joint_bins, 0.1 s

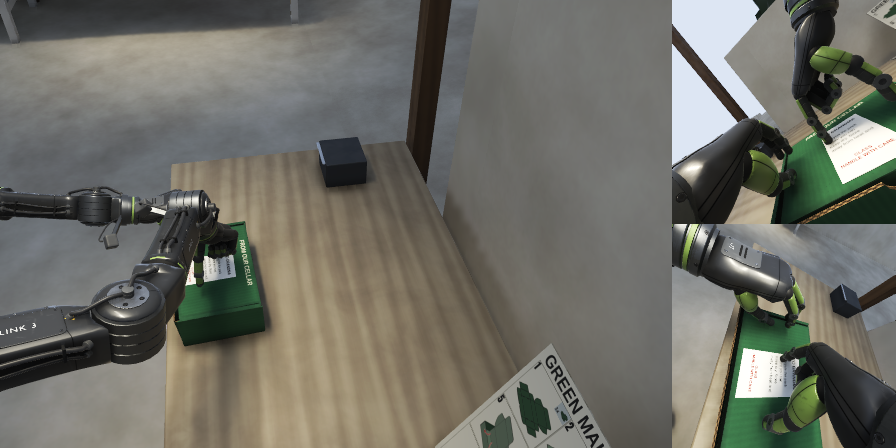R joints 79 15 -93 65 76 -56 17, 584 -20 102, -17 -11 -98, 78 59 -20, 54, tips 15 0 124, 28 99 126, 6 40 64, -10 38 59, -21 38 55. L joints 39 32 -56 85 -1 -19 53, 630 94 101, 56 -27 -79, -71 34 -62, 21, tips 15 -30 124, 24 -66 126, 6 -66 125, -10 -40 66, -21 -39 60. Torso joints 447. Base. Camera 233 -843 989, 48 57 -67, 77 -64 1

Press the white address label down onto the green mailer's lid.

127 126 130 118 132 128 119 146 128 128 128 128 128 128 128 128 128 128 128 128 128 128 128 128 128 128 128 128 128 128 97 128 128 128 128 128 128 128 128 128 128 128 128 128 128 128 128 128 128 128
